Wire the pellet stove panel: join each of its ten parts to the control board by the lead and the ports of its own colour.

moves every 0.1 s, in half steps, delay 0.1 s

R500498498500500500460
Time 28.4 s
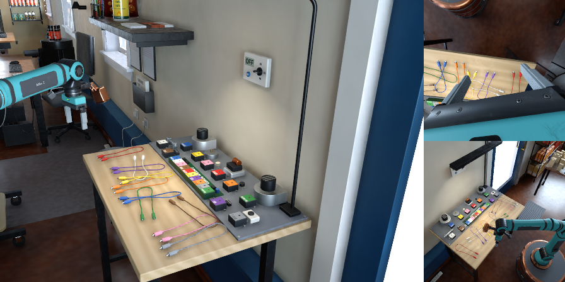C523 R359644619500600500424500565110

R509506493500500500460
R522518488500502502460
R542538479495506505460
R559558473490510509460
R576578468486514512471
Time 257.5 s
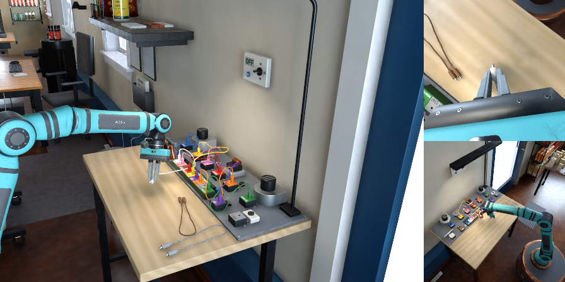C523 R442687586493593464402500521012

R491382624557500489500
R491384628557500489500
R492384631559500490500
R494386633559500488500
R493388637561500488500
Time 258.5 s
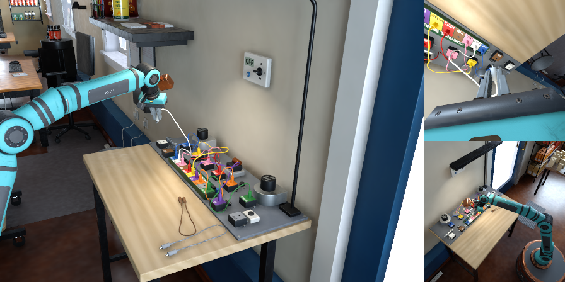C523 R441641644510589544402501521012

R520454668561500488500
R526474669561502488500
R530492669559502490500
R533514664553502489500
R533532656544500489500
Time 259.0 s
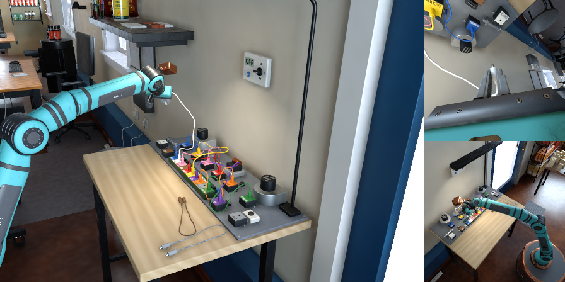C523 R447634681516562577402500521012

R529564641530500493500
R524592622
R511620591
R490638561
R462642522
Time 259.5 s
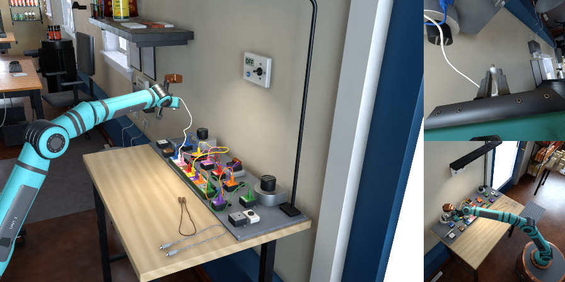C523 R452652708519548586402500521012

R440636494
R433612477
R438584471
R456552474
R471530481
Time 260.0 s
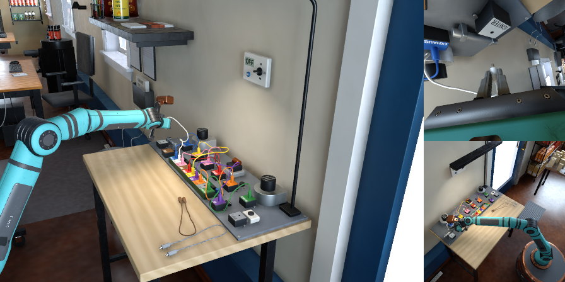C523 R440677707519547586402501521012

R486512489
hold
hold
R498498498
hold
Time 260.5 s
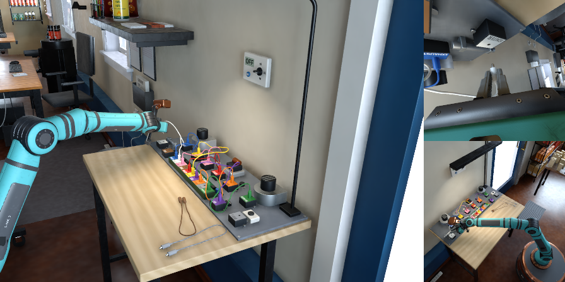C523 R438680705519548586402500521012

hold
hold
R500496498
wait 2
R500512498
R500526498502500500500
R498540498
R498540498
R498534498
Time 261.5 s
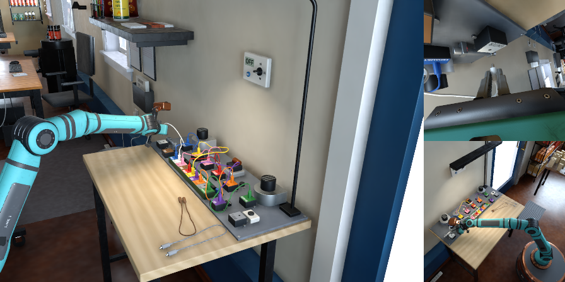C523 R438684705519547586402500521012

R500528498
R500518498
R500512498
R498508498
R498508498
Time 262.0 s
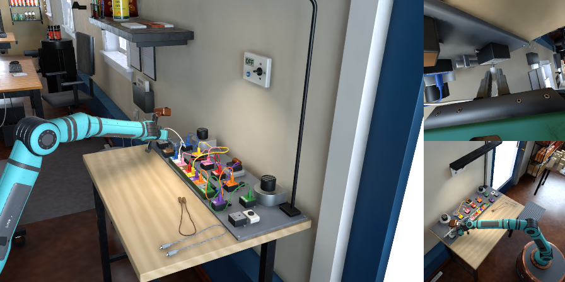C523 R438690705519547586402500521012

hold
hold
hold
R500508498
R500514500
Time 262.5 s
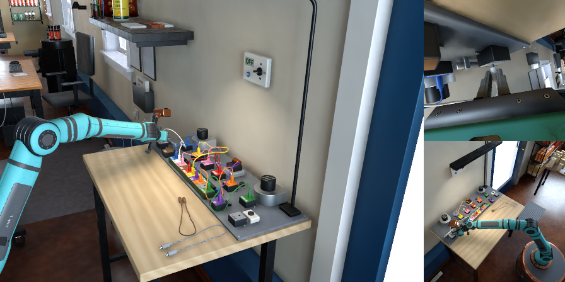C523 R438691705519547586402500521012

R500520500
R500522500
hold
hold
R500508500
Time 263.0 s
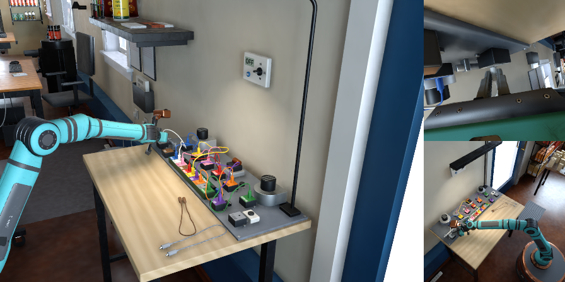C523 R438692705519545587402500521012

R500496498496500501500
hold
hold
hold
hold
R501494496500500500510
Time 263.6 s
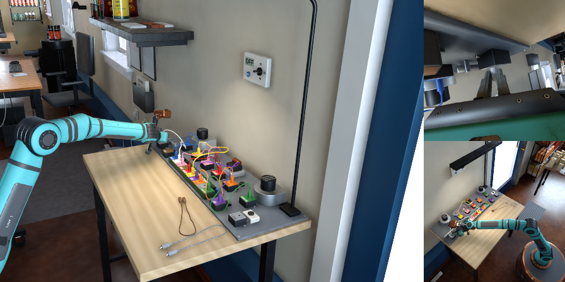C523 R438693705518547586402500521012

R501494496500500500508
hold
hold
R498490489
R496476473
R499464443
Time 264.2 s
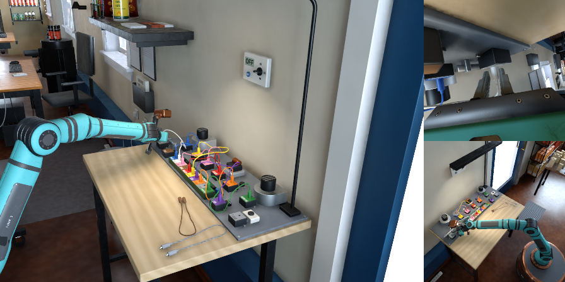C523 R438692705518548586402500521020

R505458410496502499500
R515464377488506502500
R521472353477512506500
R525482338468516509500
R529490328462518512500
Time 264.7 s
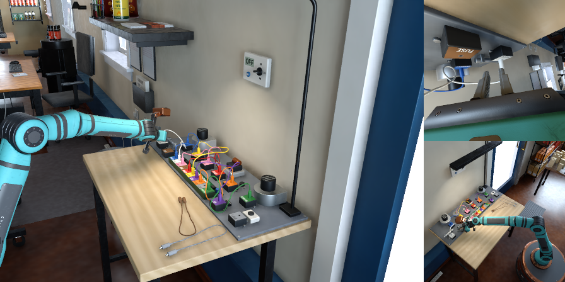C523 R439685685520553583403500524020

R529496326457520513500
R531498325457522515500
R533502325457522515500
R533502325457522517500
R534504323457522517500
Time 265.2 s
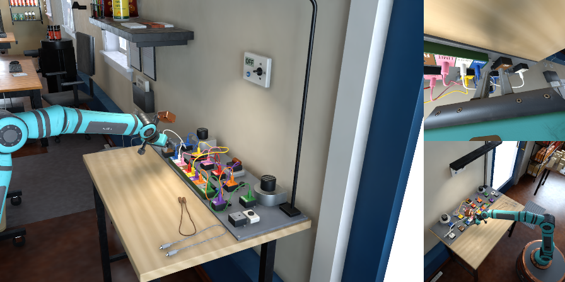C523 R444685652524573564407499536020

R532506323456522519500
R531506325458522521500
R531506325460522522500
R531506325460522524500
R531508325461520524500
